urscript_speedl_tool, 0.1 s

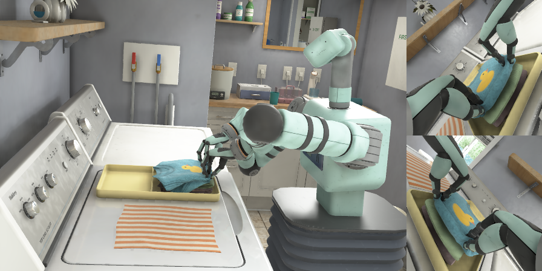R 44 458 1375, -28 95 -13, -86 -31 -41, 1, tips 13 31 105, 19 43 106, 3 45 105. L 55 458 1263, -29 95 8, 92 30 -24, 0, tips 12 -30 105, 18 -41 105, 3 -42 105. Base. Camera 529, 2 26 97, 100 -8 0

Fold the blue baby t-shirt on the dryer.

speedl(in_tool([-0.001, 0.014, -0.027, 0.05, 0.00, 0.00]), a=5) # right
rq_move(255) # right
set_thumb([0.000, 0.000, 0.000]) # right
set_index([0.000, 0.000, 0.000]) # right
set_middle([0.000, 0.000, 0.000]) # right
speedl(in_tool([0.001, -0.014, -0.028, 0.00, 0.00, 0.00]), a=5) # left
rq_move(255) # left
set_thumb([0.000, 0.000, 0.000]) # left
set_index([0.000, 0.000, 0.000]) # left
set_middle([0.000, 0.000, 0.000]) # left
set_base([0.000, 0.000, 0.00])
